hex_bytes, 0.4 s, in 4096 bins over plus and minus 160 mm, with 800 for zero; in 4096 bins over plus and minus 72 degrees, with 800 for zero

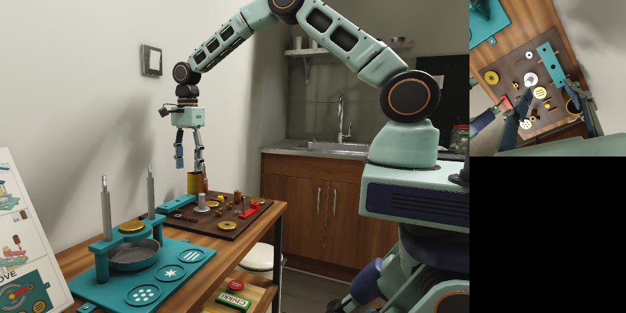R -146 179 894, 0 100 0, -78 0 62, 74. Base. Camera 339, 0 17 99, 100 -1 0

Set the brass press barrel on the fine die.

4A5A608317F57FE80E764800800800
